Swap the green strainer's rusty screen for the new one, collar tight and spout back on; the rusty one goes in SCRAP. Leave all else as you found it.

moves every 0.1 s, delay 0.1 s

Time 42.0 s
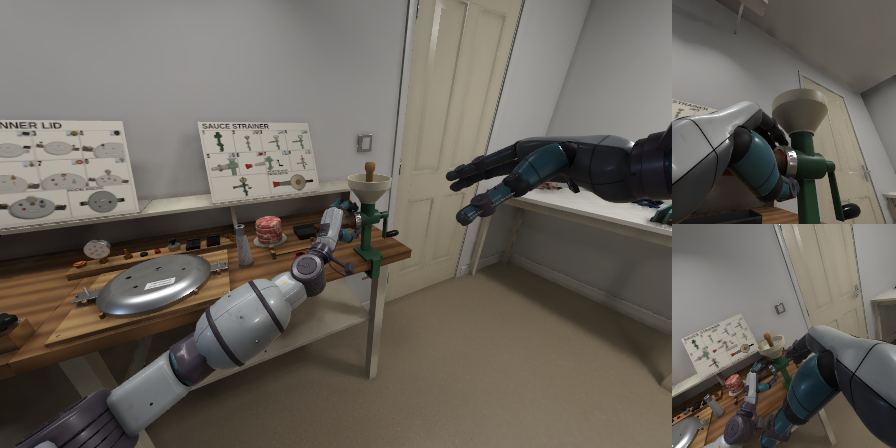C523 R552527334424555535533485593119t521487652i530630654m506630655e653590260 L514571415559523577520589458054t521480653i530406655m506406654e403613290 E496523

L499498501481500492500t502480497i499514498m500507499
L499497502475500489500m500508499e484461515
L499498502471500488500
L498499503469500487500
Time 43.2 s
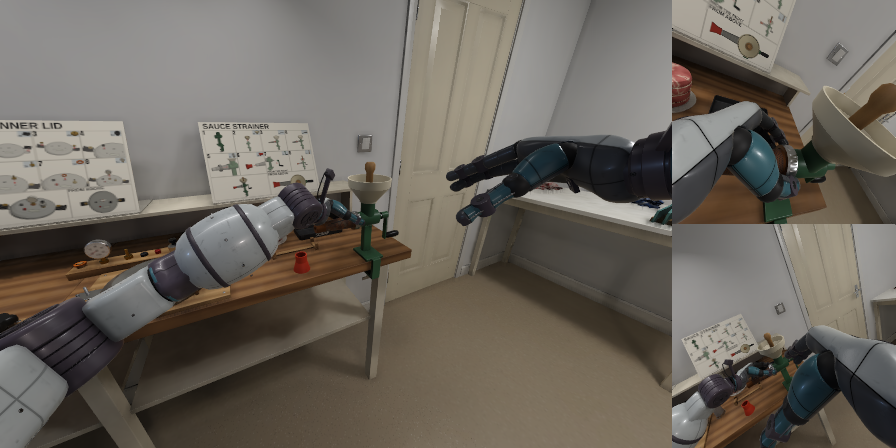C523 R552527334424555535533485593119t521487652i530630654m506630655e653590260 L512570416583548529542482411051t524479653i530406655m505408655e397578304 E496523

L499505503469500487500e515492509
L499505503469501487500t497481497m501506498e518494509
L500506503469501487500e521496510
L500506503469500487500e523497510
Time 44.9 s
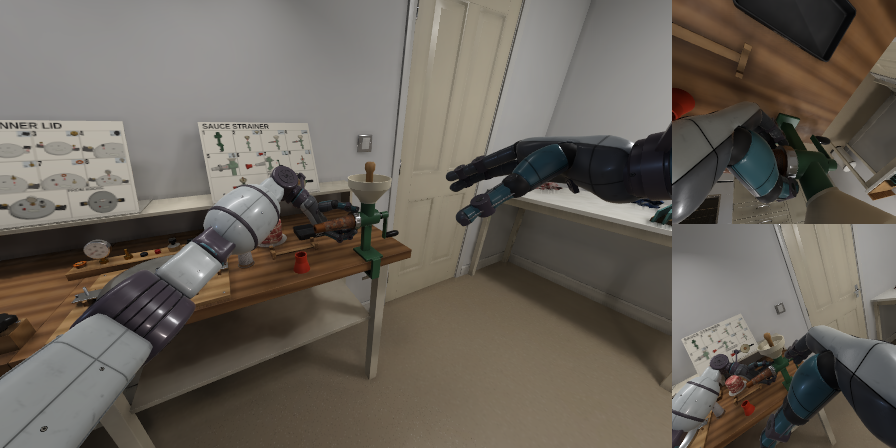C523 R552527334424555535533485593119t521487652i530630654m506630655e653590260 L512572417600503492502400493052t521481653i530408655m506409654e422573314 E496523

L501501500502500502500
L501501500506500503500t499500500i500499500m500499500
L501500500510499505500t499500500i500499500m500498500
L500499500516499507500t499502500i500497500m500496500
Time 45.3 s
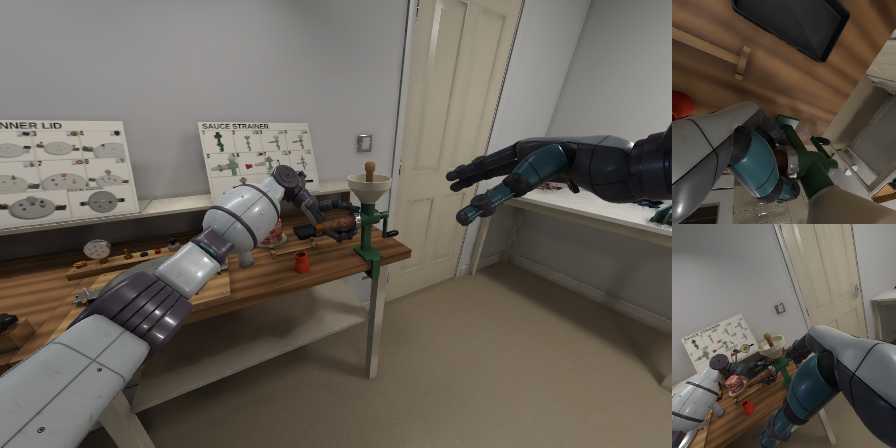C523 R552527334424555535533485593119t521487652i530630654m506630655e653590260 L512572417599507492506401487056t521484654i530406655m506408654e421573314 E496523

L500497500522500510500t500504499i500492500m500492500e478500494
L500497499529500513500t500507499i500490500m500490500
L501496498533500515500
L501495497535500516500t500501500
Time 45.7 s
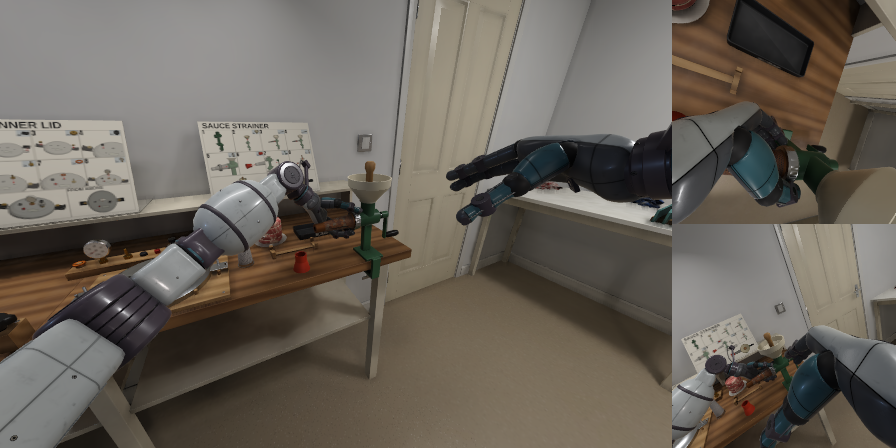C523 R552526334424555535532485593119t521487652i530630654m506630655e653590260 L512572417597525497521413455070t521489653i530398655m506399654e413573311 E496523

L502495497536499516500i500499500e472501489
L502497496536499516500
L502498496536500516500t500498500
L502498496536500516500
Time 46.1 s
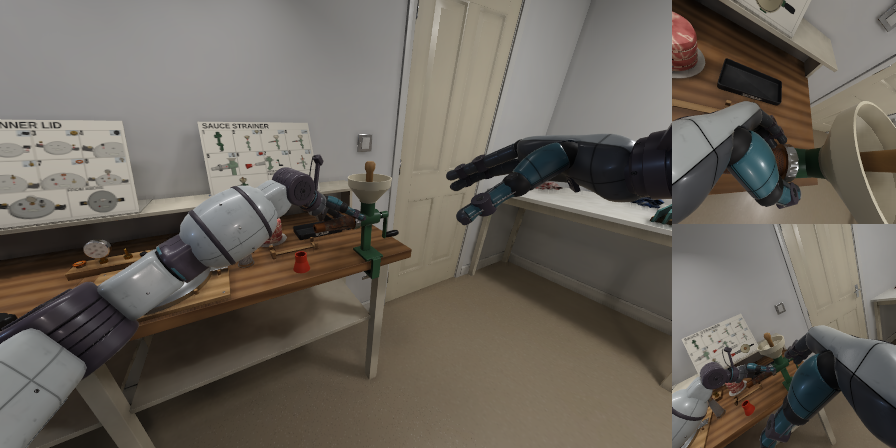C523 R552526334424555535532485593119t521487652i530630654m506630655e653590260 L512571416588545516538453420072t521489653i530396655m506396654e402574307 E496523

L503499496536500516500e485513489
L502500495536500515500e489518489
L503500495536500515500e492524488
L502501496536499515500e497532488
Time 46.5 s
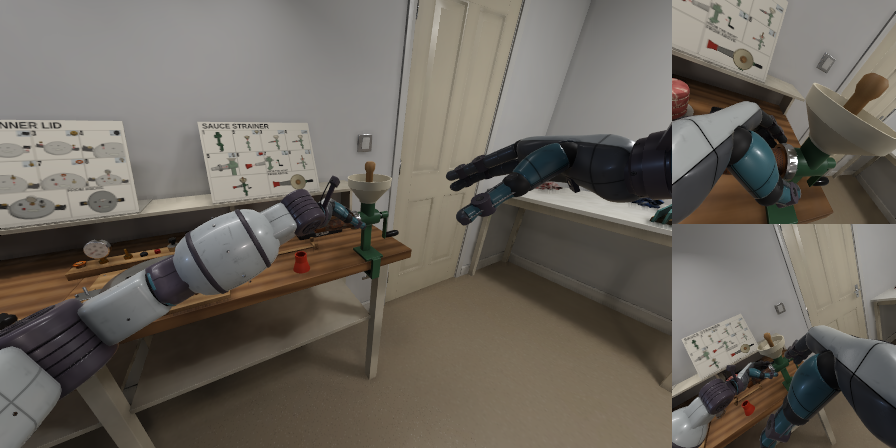C523 R552526334424555535532485593119t521487652i530630654m506630655e653590260 L513571415575550543542515410071t521488653i530396655m506396654e394581302 E496523

L502501497536499515500e502537487
L502503497535500515500
L502503497534500514500e508543485
L501503498531500512500
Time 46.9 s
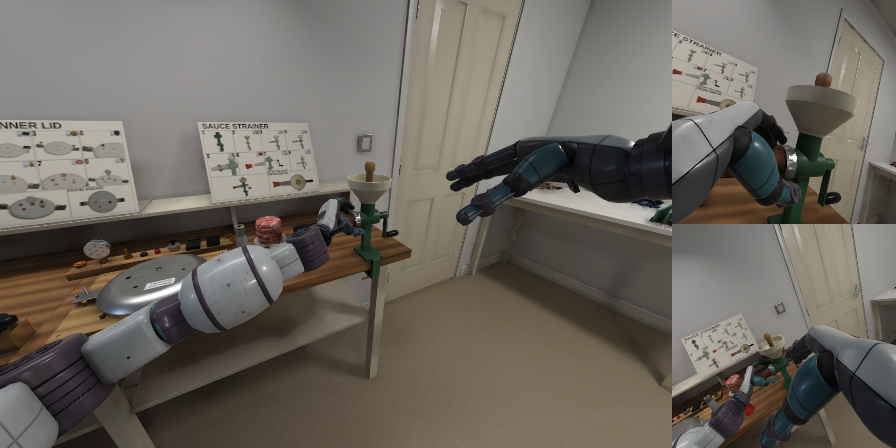C523 R552527334424555535532485593119t521487652i530630654m506630655e653590260 L513571414565542563533560427071t521488653i530396655m506396654e395591298 E496523

L501503500528500511500e514541485
L500503501522500508500
L500504500515500505500
L499503501508500502500
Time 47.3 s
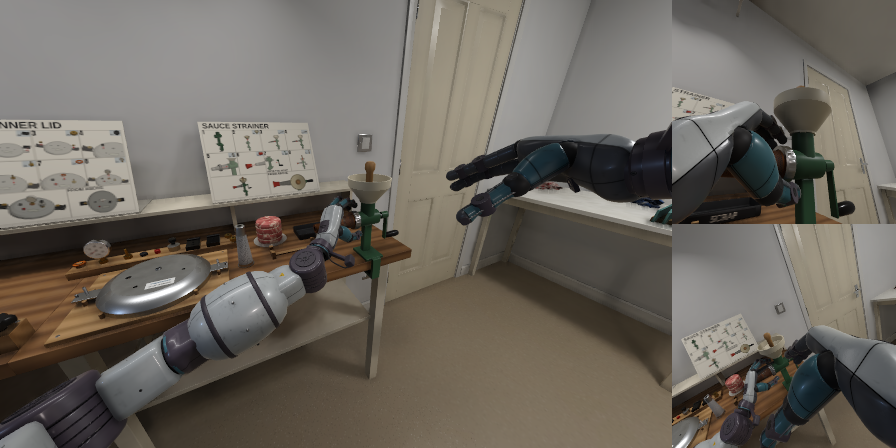C523 R552526334424555535533485593119t521487652i530630654m506630655e653590260 L513571414560527575521585453071t521488653i530396655m506396654e399606293 E496523

hold
hold
hold
Rt500501500i500499500m500499500 L500499500t500498500i500501500m500501500
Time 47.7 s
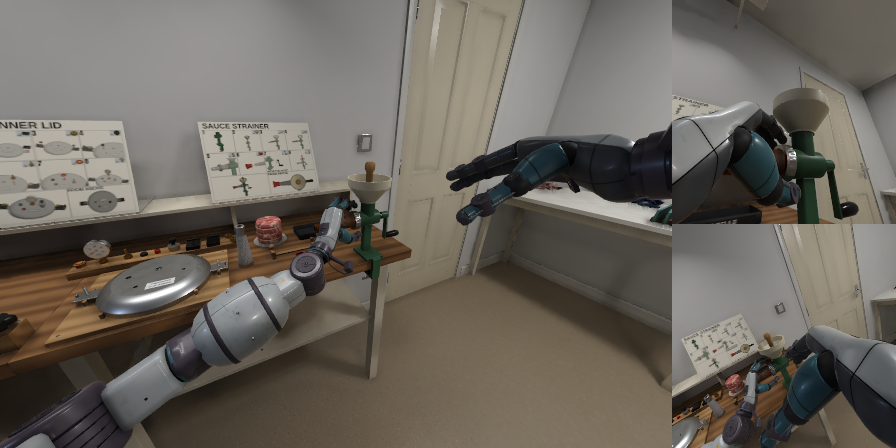C523 R552526334424555535533485593119t521487652i530630654m506630655e653590260 L513572414560524576520588456071t521488653i530396655m506396654e401610291 E496523

Rt500504501i500496501m500496500 L500498500499500499500t500495500i500504500m500504500
Rt500507501i500493501m500492500 L499499501498500499500t500492500i500508500m500508500
Rt500509501i500491501m500490500 L499500501t500490500i500510500m500510500
Rt500511500i500490500m500489500 Lt500489500i500511500m500511500
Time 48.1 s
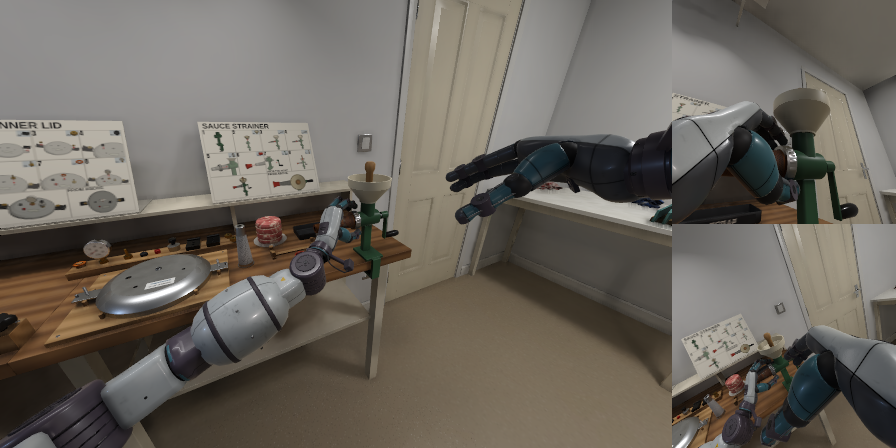C523 R552526334424555535533485593109t522494653i530622655m506623654e653590260 L513571414560525576521587455058t521481653i530403655m506403654e401609291 E496523

Rt500511500i500490500m500489500 L500500500498500499500t500502500i500511500m500511500
Rt500511500i500490500m500489500 L500499500496500498500t500501500i500501500m499500500e496490504
Rt500506500i500496500m500495500 L500499501493500497500t501495499i499502499m500499499
Rt500506500i500496500m500495500 L500500501487500495500t501488499i499503499m500499499
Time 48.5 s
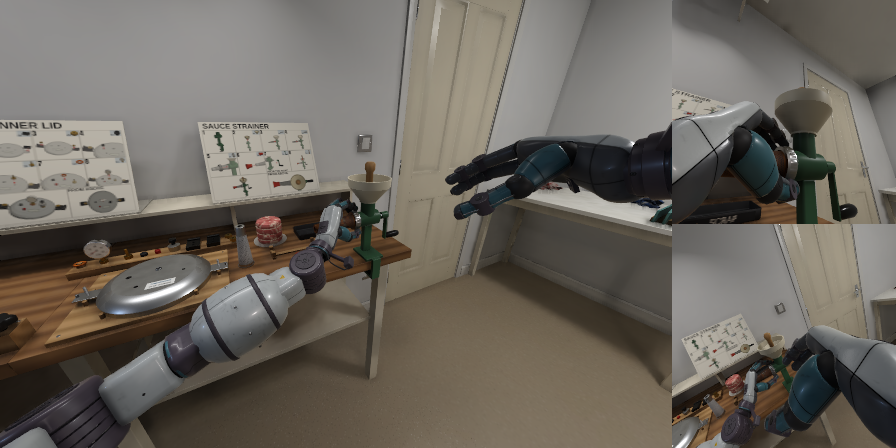C523 R552527334424555535533485593085t522505653i530611655m506611654e653590260 L513571415561526575523585452055t521483653i530408655m506407655e400608292 E496523

Ri500496500m500496500 L499499502481500492500t501488499i499505499m500502499
L499498502476500489500t501489499i500507499m500504499e490467513
Rt500503500i500499500m500499500 L499498503472500488500t501489499i500508499m500505499
Rt500507500i500497500m500498500 L499499503470500488500e492462514
